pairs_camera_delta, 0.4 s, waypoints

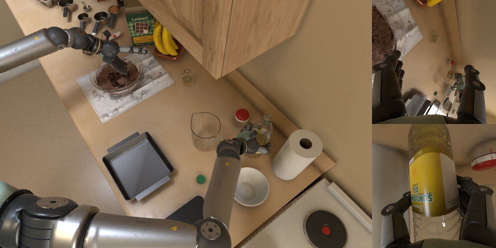R 297 54 1034, 68 -15 72, -59 -71 40, 63, tips 0 -40 144, 23 44 146, 0 41 146, -23 31 146. L -221 -266 1089, 73 18 66, 68 -31 -67, 126, tips 0 76 145, 23 -74 147, 0 -74 147, -23 -74 147. Camera 1044, -2 -50 -87

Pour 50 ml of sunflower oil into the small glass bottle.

R: position x=+0 y=+1 z=+2 rotation rx=-0.1 ry=+0.0 rz=+0.0 grip=-13 thumb thumb_x=+0 thumb_y=-1 thumb_z=+0 index index_x=+0 index_y=+0 index_z=+1 middle middle_x=+0 middle_y=-1 middle_z=+0 ring ring_x=+0 ring_y=-1 ring_z=+0 | L: position x=-1 y=+0 z=+0
